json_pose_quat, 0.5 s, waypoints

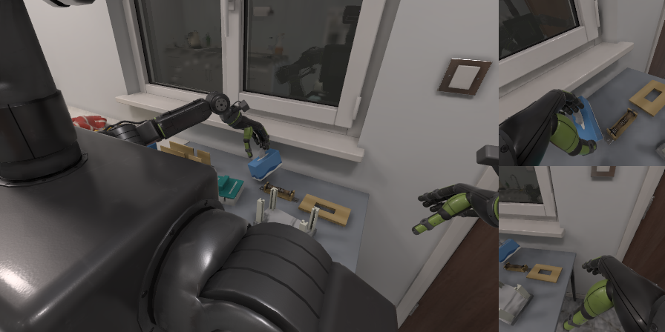R 437 -428 204, 13 56 -82, 98 -22 1, 96, tips 15 -12 123, 21 106 124, 4 106 125, -13 107 122, -28 104 102. L 641 38 146, -9 -35 -93, -93 35 -4, 66, tips 15 -6 125, 21 -87 125, 4 -87 125, -12 -89 121, -27 -88 109. Base. Camera -67 -248 541, 78 35 -52, 43 -90 3
{"right": {"position": [0.437, -0.428, 0.204], "rotation": [0.186, -0.745, -0.595, -0.238], "gripper": 0.096, "thumb": [0.015, -0.012, 0.123], "index": [0.021, 0.106, 0.124], "middle": [0.004, 0.106, 0.125], "ring": [-0.013, 0.107, 0.122], "little": [-0.028, 0.104, 0.102]}, "left": {"position": [0.641, 0.038, 0.146], "rotation": [0.136, 0.556, -0.811, 0.119], "gripper": 0.066, "thumb": [0.015, -0.006, 0.125], "index": [0.021, -0.087, 0.125], "middle": [0.004, -0.087, 0.125], "ring": [-0.012, -0.089, 0.121], "little": [-0.027, -0.088, 0.109]}, "base": [0.000, 0.000, 0.000]}

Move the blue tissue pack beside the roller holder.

{"right": {"position": [0.437, -0.427, 0.204]}, "left": {"position": [0.620, 0.059, 0.136], "rotation": [0.100, 0.465, -0.877, 0.067], "thumb": [0.015, -0.007, 0.125], "middle": [0.002, -0.086, 0.124], "ring": [-0.011, -0.088, 0.122]}}
